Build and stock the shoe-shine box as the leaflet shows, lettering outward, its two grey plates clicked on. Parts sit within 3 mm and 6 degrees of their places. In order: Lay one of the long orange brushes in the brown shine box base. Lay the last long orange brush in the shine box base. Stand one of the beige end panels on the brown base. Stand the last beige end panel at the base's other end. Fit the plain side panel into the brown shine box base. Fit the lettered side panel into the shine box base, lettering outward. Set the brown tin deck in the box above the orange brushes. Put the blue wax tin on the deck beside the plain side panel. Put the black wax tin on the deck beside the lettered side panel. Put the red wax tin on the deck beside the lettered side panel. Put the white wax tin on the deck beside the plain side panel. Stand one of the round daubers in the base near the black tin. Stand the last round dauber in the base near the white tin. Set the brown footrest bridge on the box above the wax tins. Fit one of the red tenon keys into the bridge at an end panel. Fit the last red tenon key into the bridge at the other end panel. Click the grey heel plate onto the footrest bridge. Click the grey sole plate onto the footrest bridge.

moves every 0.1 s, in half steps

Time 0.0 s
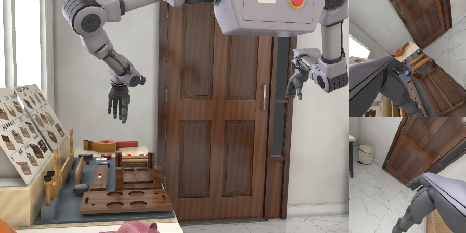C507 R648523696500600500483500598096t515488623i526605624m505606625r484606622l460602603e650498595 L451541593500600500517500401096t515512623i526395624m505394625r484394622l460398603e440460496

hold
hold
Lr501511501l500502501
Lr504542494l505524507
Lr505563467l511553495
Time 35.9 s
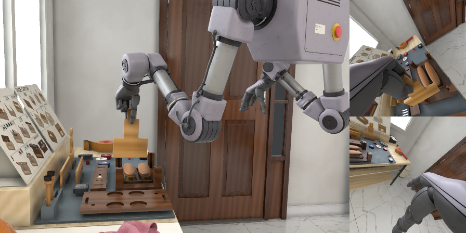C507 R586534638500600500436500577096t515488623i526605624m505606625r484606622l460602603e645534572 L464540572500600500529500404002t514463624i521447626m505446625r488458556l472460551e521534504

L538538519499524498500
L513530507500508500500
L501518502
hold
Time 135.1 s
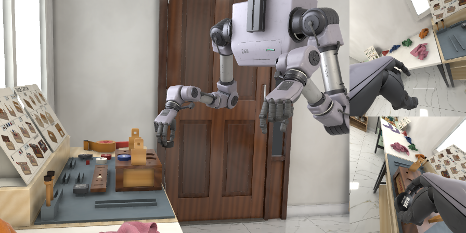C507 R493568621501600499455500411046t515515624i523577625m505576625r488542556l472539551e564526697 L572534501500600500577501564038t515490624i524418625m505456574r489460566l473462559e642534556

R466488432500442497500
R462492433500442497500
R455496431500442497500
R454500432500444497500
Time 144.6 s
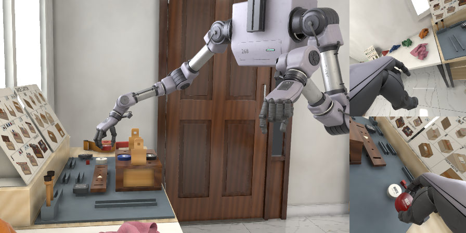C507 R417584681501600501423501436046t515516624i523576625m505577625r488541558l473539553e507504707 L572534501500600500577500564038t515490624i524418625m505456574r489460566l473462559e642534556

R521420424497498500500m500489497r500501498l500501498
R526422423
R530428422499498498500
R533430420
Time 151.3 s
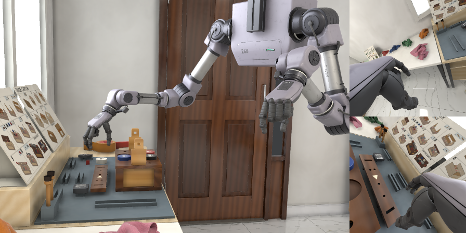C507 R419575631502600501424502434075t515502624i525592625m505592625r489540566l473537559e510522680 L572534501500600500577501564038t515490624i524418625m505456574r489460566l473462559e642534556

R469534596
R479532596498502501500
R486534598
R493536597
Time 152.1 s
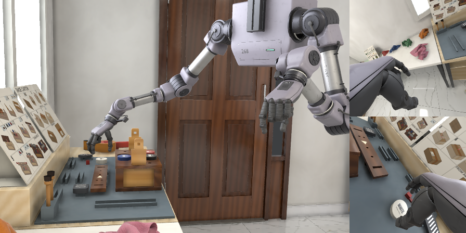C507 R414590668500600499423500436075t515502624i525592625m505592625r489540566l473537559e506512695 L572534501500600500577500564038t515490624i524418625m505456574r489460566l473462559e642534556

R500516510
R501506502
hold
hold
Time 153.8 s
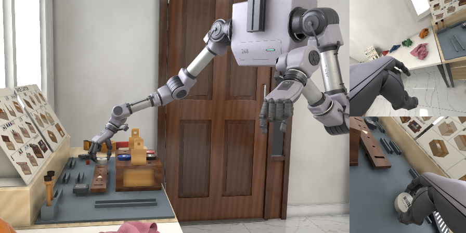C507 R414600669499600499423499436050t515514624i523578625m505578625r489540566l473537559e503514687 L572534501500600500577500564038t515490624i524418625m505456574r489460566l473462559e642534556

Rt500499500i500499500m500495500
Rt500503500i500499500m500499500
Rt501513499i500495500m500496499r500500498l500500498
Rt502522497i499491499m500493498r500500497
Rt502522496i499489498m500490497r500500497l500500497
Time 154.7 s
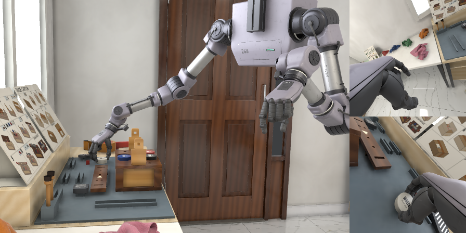C507 R414599669499600499423499436045t515515625i523576626m505576625r489540560l473538555e503514688 L572534501500600500577500564038t515490624i524418625m505456574r489460566l473462559e642534556

R498464478
R498452456t502523495r500501498l500501498
R502448435
R506446421500502500500r500501498l500501498
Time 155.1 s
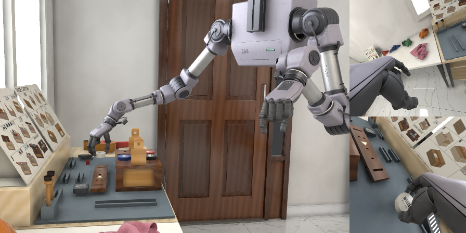C507 R413589661499600500423499436045t514516624i523576626m505576625r488541558l473538553e507514692 L572534501500600500577500564038t515490624i524418625m505456574r489460566l473462559e642534556

R511446412
R517448409499502498500
R527450412r500501499l500501499
R534454414
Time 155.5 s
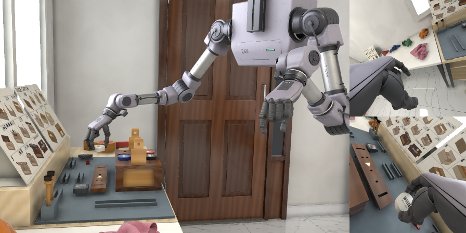C507 R417578641500600499422499437045t514516624i523576626m505576625r488542556l473539552e510519688 L572534501500600500577500564038t515490624i524418625m505456574r489460566l473462559e642534556

R545460418502502499500
R553462422
R562466427
R570472434499500498500
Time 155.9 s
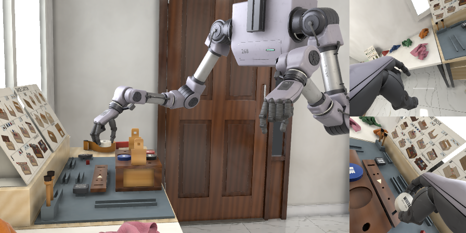C507 R429569624500600500422500438045t514516624i523576626m505576625r488543555l472540551e517525681 L572534501500600500577500564038t515490624i524418625m505456574r489460566l473462559e642534556

R578482441499502498500
R581494448
R574512459
R556526471
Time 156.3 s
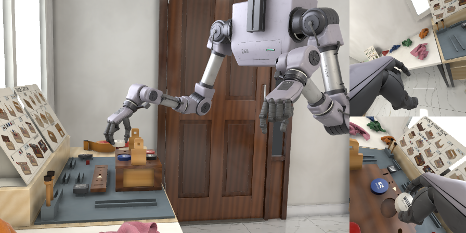C507 R445568612500600500421500439045t514516624i523576626m505576625r488543555l472540551e530533673 L572534501500600500577500564038t515490624i524418625m505456574r489460566l473462559e642534556

R532530485
R509524495
R500514500
hold
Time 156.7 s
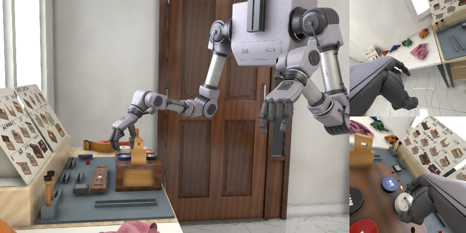C507 R449573610500600500421500439045t514516624i523576626m505576625r488543555l472540551e535534670 L572534501500600500577500564038t515490624i524418625m505456574r489460566l473462559e642534556

R500500500
hold
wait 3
R498502501500498500500
R498506501497496500500t504523496l500501500
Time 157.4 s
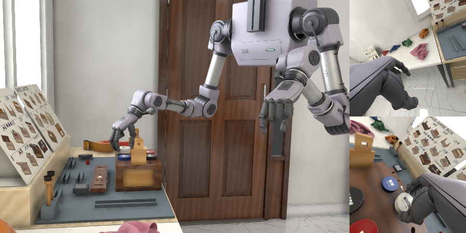C507 R449573610500600499422500438045t514516624i523576626m505576625r488543555l472540551e535534670 L572534501500600500577500564038t515490624i524418625m505456574r489460566l473462559e642534556

R498510501497496500500
R498512501500496500500
R500512500
R499510498
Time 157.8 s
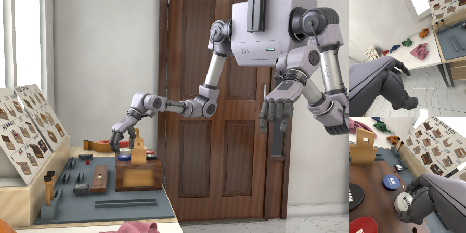C507 R449576611501600499423500436045t516515625i523576626m505576625r488543555l472540551e535534671 L572534501500600500577500564038t515490624i524418625m505456574r489460566l473462559e642534556

R500510500
R500510500t501523495
R500508500
R500506500
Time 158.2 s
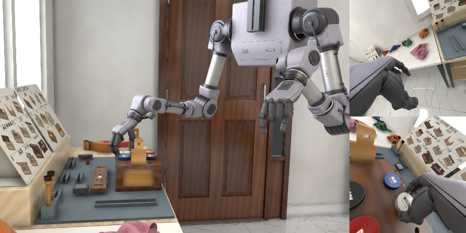C507 R449578611501600499423500436045t515515624i523576626m505576625r488543555l472540551e535534670 L572534501500600500577500564038t515490624i524418625m505456574r489460566l473462559e642534556

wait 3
Rt501512499i500494499m500494499
Rt500500501i500499500m500499500
Rt500499500i500501500m500501500
hold
Rt500500499i500501500m500501500
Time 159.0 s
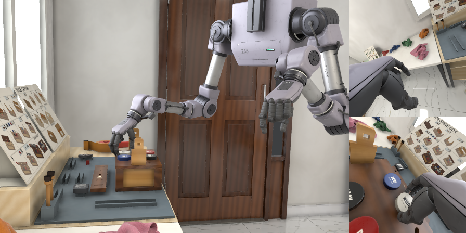C507 R449578611501600499423500436049t515513625i523578626m505577625r488543555l472540551e535534670 L572534501500600500577500564038t515490624i524418625m505456574r489460566l473462559e642534556

Ri500501500m500502500
Rt500496500i501506500m500506500r500500501
Rt500495500i501508500m500508500r500498505l500498504
R500500500t500501500i500501500m500502500r500497511l501497509
R502492499i500499500
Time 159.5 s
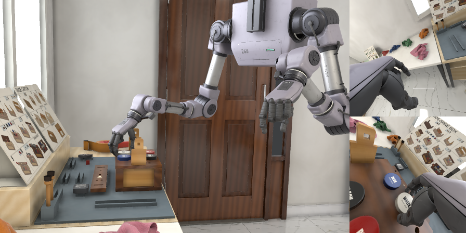C507 R449578611500600499423500436058t515510624i524583626m505582625r489541561l473538555e535534671 L572534501500600500577500564038t515490624i524418625m505456574r489460566l473462559e642534556

R502482499t500512499i499493499m500494499r500500504l500500503
R493472482500498500500t501519498i499491499m500491499r500500497l500500498
R485466458500494500500t501522497i499489499m500489498r500500497
R478468428500490500500t500496501i500501500m500501501r500500499l500499500
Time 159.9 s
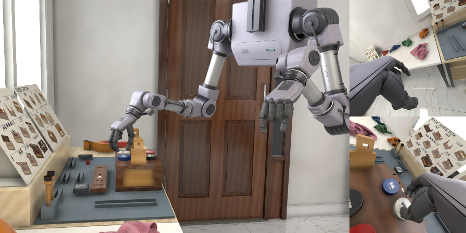C507 R448573608500600499424500435035t515525623i523574625m505575624r489540564l473538558e533534667 L572534501500600500577500564038t515490624i524418625m505456574r489460566l473462559e642534556

R474474406500488500500t499488502r500500503l500500502
R470480398500488500500
R469482394501486502500
R470484398501486502500
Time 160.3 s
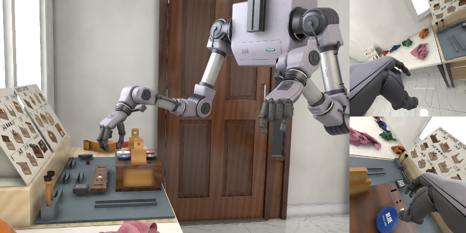C507 R441568585500600499431500428045t515517625i523577625m505577625r489540566l473538559e526532644 L572534501500600500577501564038t515490624i524418625m505456574r489460566l473462559e642534556

R473488409500490500500
R480492434500492500500
R488494459
R494498479
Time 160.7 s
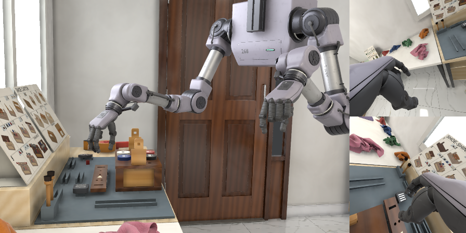C507 R437566570501600500436500423046t515516625i523577625m505577625r489540566l473538559e520526630 L572534501500600500577501564038t515490624i524418625m505456574r489460566l473462559e642534556

R498500494500498500500
R500500500
hold
hold
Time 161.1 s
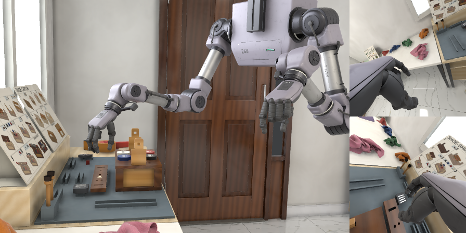C507 R437566569501600500436500423046t515516625i523577625m505577625r489540566l473538559e519526629 L572534501500600500577500564038t515490624i524418625m505456574r489460566l473462559e642534556

B502503498
B507509495
B514517491
B521526487
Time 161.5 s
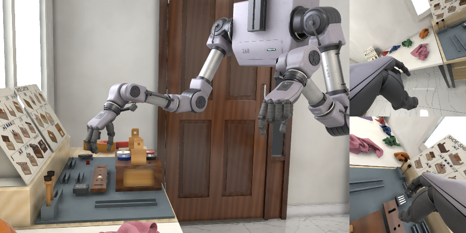C507 R436566566501600500435500424046t515516625i523577625m505577625r489540566l473538559e520526626 L570534496500600500578500562038t515490624i524418625m505456574r489460566l473462559e642534550

B526533483
B531538480
B536544477
B539548475
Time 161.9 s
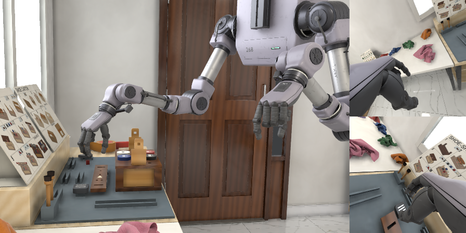C507 R433566554501600500430500428046t515516625i523577625m505577625r489540566l473538559e520526609 L562534475500600500582501557038t515490624i524418625m505456574r489460566l473462559e637534527

B541550473
B543552472
B542551473
B541550474
